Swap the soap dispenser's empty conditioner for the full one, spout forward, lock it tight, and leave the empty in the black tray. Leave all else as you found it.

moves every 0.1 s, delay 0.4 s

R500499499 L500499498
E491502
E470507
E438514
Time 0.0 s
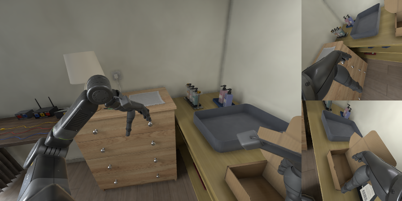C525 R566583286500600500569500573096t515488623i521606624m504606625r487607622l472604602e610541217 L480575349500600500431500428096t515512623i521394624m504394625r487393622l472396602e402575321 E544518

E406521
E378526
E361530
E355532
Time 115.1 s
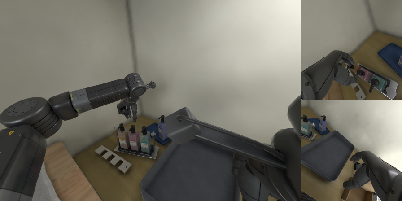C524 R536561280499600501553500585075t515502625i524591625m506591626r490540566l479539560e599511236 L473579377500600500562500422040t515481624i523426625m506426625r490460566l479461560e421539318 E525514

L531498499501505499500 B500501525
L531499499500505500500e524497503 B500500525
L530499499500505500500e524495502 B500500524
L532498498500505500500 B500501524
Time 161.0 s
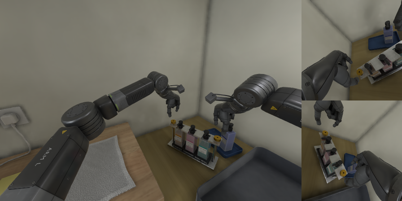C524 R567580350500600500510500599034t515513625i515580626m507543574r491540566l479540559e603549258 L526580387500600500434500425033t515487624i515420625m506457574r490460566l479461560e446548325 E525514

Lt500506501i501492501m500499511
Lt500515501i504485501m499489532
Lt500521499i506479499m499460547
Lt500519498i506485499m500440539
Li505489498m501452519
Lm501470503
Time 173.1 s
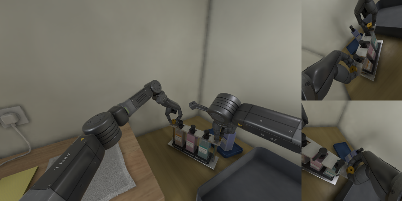C524 R568594350500600501565499576017t512530624i525561625m505562625r490543556l478542551e596552264 L526594387500600500401500489018t517469624i524437625m506435625r490457556l478458551e457558325 E525514

hold
hold
hold
Rt508533486i499481493m501485493 Lt498468485i498515494m500517492
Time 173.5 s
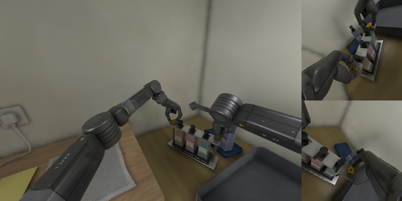C524 R568594350500600501564499577017t513530624i524561625m504562625r490543556l478542551e596552264 L525594387500600500401500489018t517469624i524437625m506435625r490457556l478458551e458558326 E525514

Rt503515496i500492498m501494498 Lt498486495i499506498m500507497
Rt499500500i499500500m500501500 Lt500501500i500499500m499500500
Rt499499500i499501500 Lt500501500m499499500
Rt500499500i499502500m500502500 Lt500501500i500498500m500498500
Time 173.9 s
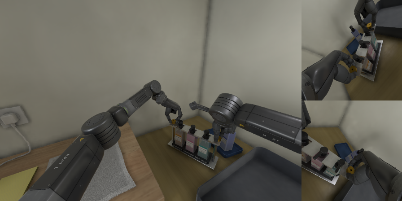C524 R568594350500600501564499577018t516529624i522563625m504562624r490543556l478542551e596552264 L525594387500600500401500489018t516469624i524437625m506435625r490457556l478458551e457558325 E525514

Rt500499499i499502499m500502500 Lt499501500i500498500m500498500
Rt500496499i499504499m500505500 Lt499504500i500496500m500496500r500500501
Rt499491500i499511500m501511501r500500503l500500503 Lt499512500i500490500m500491500r500501502l500501501
Ri501509500r500498506l501498505 Lt499511500i500492500m500493500r500502506l500502503
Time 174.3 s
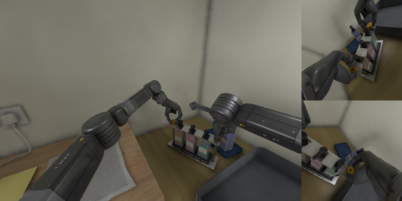C524 R568594350500600501565499576022t516527624i523565626m504563625r490543556l478542551e596552264 L525594387500600500401500489022t517471624i524435625m506434625r490457556l478458551e457558325 E525514

Rt499495500m502507500r500496505l500499503 Lt499507500r500501504l501502505
Rt500499500m501502500r500498505l501498505 L500498498t500501500r501502504l501502506
Ri501500500r500501503 Lt500499500r501502504l501501505
Rr500501503 Ll501501504
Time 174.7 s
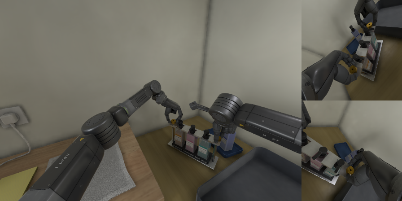C524 R568594350500600501565499576036t515521624i522572625m504571625r490543557l478542552e595552264 L525594387500600500401500489036t516478624i524428625m506427625r490458557l478458551e457558325 E525514

Rr500500502l500500502 Lr500500502
Lr500500502
Rr500499501
Lr499500502
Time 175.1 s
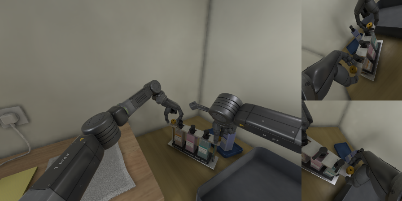C524 R568594350500600501565499576042t515518624i523576625m506575625r490541563l479540557e596552264 L525594387500600500401500489042t515482624i524425625m506425625r490460562l478461557e457558325 E525514

R500499498500496500500r500500501 L500499498500497500500r499499501
R500499498500492500500 L500499498500492500500
R500499499500486500500 L500499498500487500500
R500499499500481500500 L500498499500483500500
R501499498500478500500 L500499499500480500500
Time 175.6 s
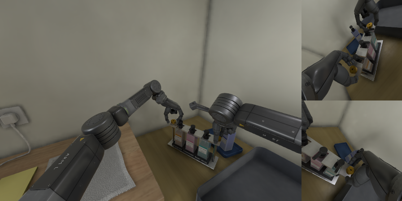C524 R567594350500600501563499577042t515518624i524575625m506575625r490540566l478539559e596552264 L525594387500600500401500488042t515481624i524425625m506425625r490461566l479461559e456558325 E525514

R501499498500477501500 L500498498501479500500
R501498499500477501500 L500498498501479500500
R500498499500477500500 L500498499500480500500
R500499499500479500500 L500499499500481500500e497492500
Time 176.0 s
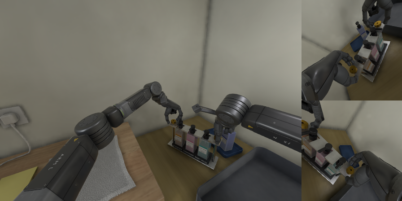C524 R568595350500600500546500589042t515518624i524575625m506575625r490540566l478540559e599553261 L525594387500600499405500469042t515481624i524425625m506425625r490460566l479461559e451559326 E525514

R501499499500481500500 L500499499500483500500
R501499499500485500500 L500499498500487500500
R500499498500489500500 L500498499500491500500
L500498499500495500500
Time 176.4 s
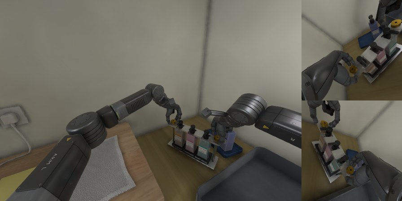C524 R567594350500600500514500599042t515518624i524575625m506575625r490540566l478540559e604555258 L525594387500600500418500443042t515481624i524425625m506425625r490460566l479461559e445557326 E525514

hold
hold
R500499499501499500500t500501500i500499500m501498500 L501499498t500499500i500501500m500502500
R500499499501498500500t500504500i500496500m501495500 Lt500495500i500504500m500505500
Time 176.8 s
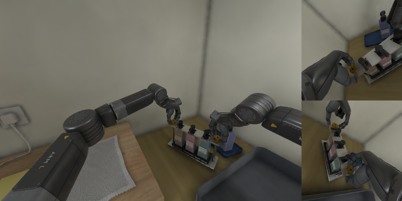C524 R568594350500600500494500600042t515518624i524575625m506575625r490540566l478540559e606557256 L525594387500600500429500429042t515481624i524425625m506425625r490460566l479461559e444555325 E525514

R500499499 L501499499500501501500
Rt500504500i500496500m500495500 Li500504500m500505500
Rt500503500i500496500m500495500 L500499499500500500500t500497500i500504500m500505500
Rt500503500i500496500m500495500 Lt500497500i500504500m500505500
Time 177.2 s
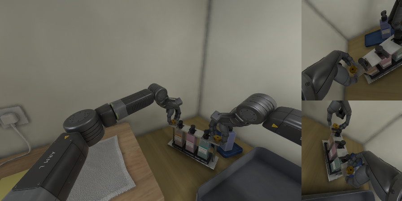C524 R568594350500600500493500600040t515519624i524574625m506573625r490540566l478540559e606557256 L526594387500600500430500429039t515480624i524426625m506426625r490460566l479461559e444555325 E525514

Rt500503500i500496500m500495500 L500498498500503500500t500497500i500504500m500505500
Rt500503500i500496500m500495500 L500498498500507500500t500496500i500504500m500505500
Rt500503500i500496500m500500499 L500499498500511500500i500504500m501502500
Rt500503500i500496500m500500499 L500499498500513500500t499496500i500504500m501500499
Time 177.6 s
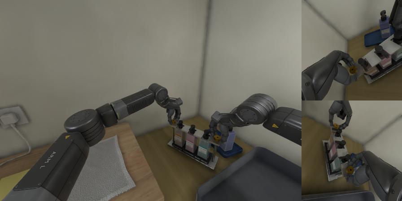C524 R568595350500600500492500600030t515523624i524569625m507567625r490540566l478540559e606557256 L526594387500600500429500429029t515476624i524431625m506433625r490460566l479461559e444555325 E525514

Rt500504500i500495500 L500499498500515500500t499500500i500499500m500501499
Rt500508499i499496499m499494499 L500499498500515500500t501483495i498508498m499510496r500500499l500500499
Rt502525491i498488495m499485494r500500497l501500498 L500499499500515500500t504466486i497516494m499519492r500500497l500500497
Rt505540481i497480492m499478490 L500498498500515500500t506455476i497524490m499524488l501500497
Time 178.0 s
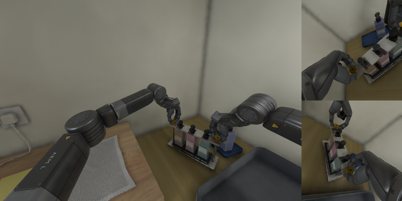C524 R568594350500600500492500600024t515526624i524565625m507566625r490540566l478540559e606557256 L526594387500600500420499440024t516473624i524435625m506435626r490460566l479461559e445556326 E525514

Rt506543477i497478490m499477488r500500497l501500497 L500498498500515500500t505457477r500500497
Rt505536483i497482493m499481491r500500497 L501498497500513500500t504457477m499523489r500500497l501499497
Rt504534485i496483494m498482492r500500497l500500498 L502498497500510499500
Rt504537481i496481492m500481491r500500497l500500498 L502498496500507499500i493520492r500500497
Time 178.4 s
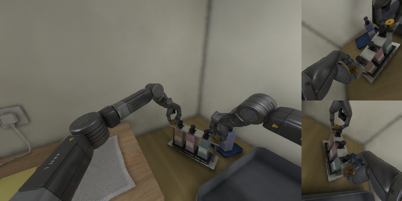C524 R567595350500600500492500600020t515528624i524564625m506563625r490540565l479540558e606557256 L526594387499600500410499456020t516471624i523436625m506437625r490460564l479461558e447558326 E525514

Rt504537482m499482491r500500497l500500498 L501498496500504500500r500499497l500500498
Rt505538481m499481491l500501498
Rt505542478i495479491m498479489r500501497l500501498 Lt500458477i494521491r500499497l500500498
Rl500501498
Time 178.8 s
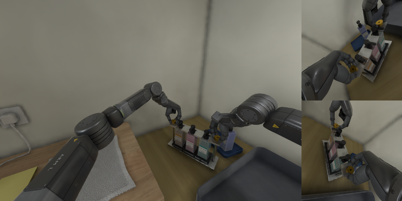C524 R568595350500600500492500600019t516529624i524563625m506562625r490540561l479540556e606557255 L525594387500600500404500472017t520470624i528439624m506438625r490460561l479460555e451559326 E525514

Rl500501498 L502498496t499467485i495516494m499517492l500499499
Rr499501499 L502497496t499488497i497505499m500506498r500500501l500500501
Lt500501500i500499500m500499500
L501496496t500501500i501499500m501499500
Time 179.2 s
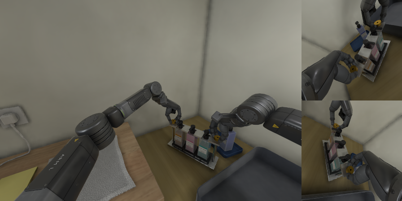C524 R568595350500600500493500600019t516529624i525563625m509563625r490541558l479541553e606557255 L525594387500600500404500474017t520469624i527438625m506437625r490459558l479460552e451559326 E525514

Rm496480490r500501499 Lt500501500i501498500m501498500
L500496497t500501500i500497500m500499500
L500495499t500504499i500494500m500495499r500500501l500500501
L500489499500498500500t498510499i499489500m500489499r500500503l500500502
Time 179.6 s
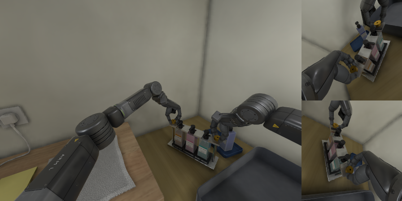C524 R568595350500600500493500600019t517529624i523564625m509562625r490542557l478541552e606557255 L525594387500600500403500474022t520472624i527437625m506435626r490459558l478460553e451559325 E525514

L498482498500497500500t496516500i498485501m500485500r500500504e501488498
L489473496501496500500t496512500i498488500r500500504
L478466494501494500500i498493500r500499503l500500502
L468467492500494500500t499501500r500500502
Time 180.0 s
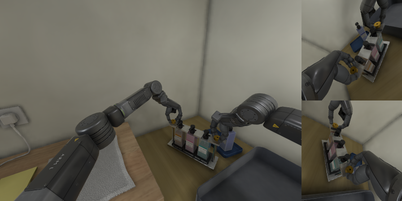C524 R568595350500600500493500600019t518529624i523564625m510562625r490542556l478541551e606557256 L526593387500600500404500474028t519475624i527433625m506432625r490459559l478460554e451559326 E525514

L462472491499495500500r500500502
L460474490500495500500l500500502
L460474490500495500500r500500502
L463476490500496500500
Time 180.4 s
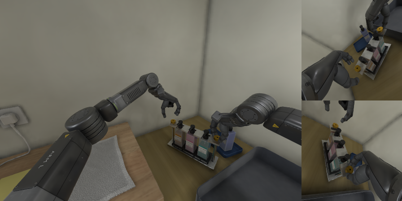C524 R568595350500600500493500600019t518529624i523564625m510562625r490542556l478541551e606557256 L518580385500600500406500466055t515488624i524419625m506419625r490459564l478460556e443552325 E525514

L467478492500497500500l501500501e477492493
L475483493499498501500l501501502e484492493
L484489495499498501500l501500501
L492494497l500501501
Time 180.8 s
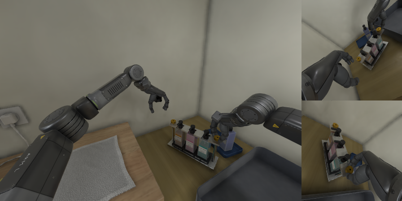C524 R568595350500600500493500600019t518529624i523564625m510562625r490542556l478541551e606557256 L502570381500600500408500460055t515488624i524419625m506419625r490459566l478460558e428549322 E525514

hold
hold
Rt502542477m495479489r500501500
R496499499
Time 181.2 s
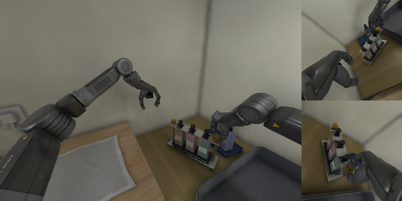C524 R568594350500600500493500600019t518529624i523564625m510562625r490542556l478541551e606557256 L494565380499600500410499457055t515488624i524419625m506419625r490459566l479461559e423546320 E525514

R493499501
R489498504
R486498504500500501500i498480492m495480490
R482498504501501501500
R479498503501502501500t505545477i498483493m497483491
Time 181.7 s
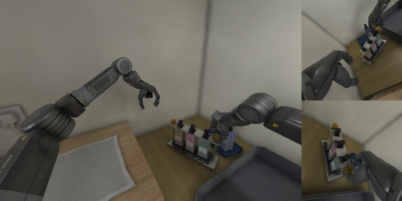C524 R568594350500600500493500600019t517528624i523563625m510562624r490543556l478541551e606557256 L494565380499600500410499457055t515488624i524419625m506419625r490459566l478461560e422546320 E525514

R477498502501503501500i496484493m499482490
R474498502501503501500
R476498501501503500500i498489495m498480489
R479498501501503501500
